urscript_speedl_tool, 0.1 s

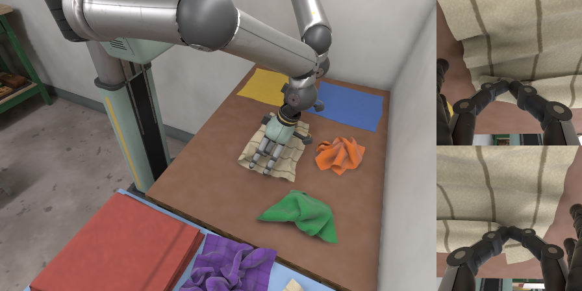R 141 590 579, -26 96 12, -35 2 -94, 0, tips 0 -7 144, 23 78 145, 0 4 146, -23 77 145. L 221 590 736, -25 96 13, -55 -3 -84, 0, tips 0 8 145, 23 -78 145, 0 -7 147, -23 -87 141. Base. Camera 1429, -1 70 71, 100 2 0

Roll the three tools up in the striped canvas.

speedl(in_tool([-0.001, -0.002, 0.004, 0.01, 0.04, 0.09]), a=5) # right
rq_move(255) # right
set_thumb([0.000, 0.000, 0.000]) # right
set_index([0.000, 0.000, 0.000]) # right
set_middle([0.000, 0.000, 0.000]) # right
set_ring([0.000, 0.000, 0.000]) # right
speedl(in_tool([0.000, 0.000, 0.000, 0.02, -0.01, -0.08]), a=5) # left
rq_move(254) # left
set_thumb([0.000, 0.000, 0.000]) # left
set_index([0.000, 0.000, 0.000]) # left
set_middle([0.000, 0.000, 0.000]) # left
set_ring([0.000, 0.000, 0.000]) # left
set_base([0.000, 0.000, 0.00])
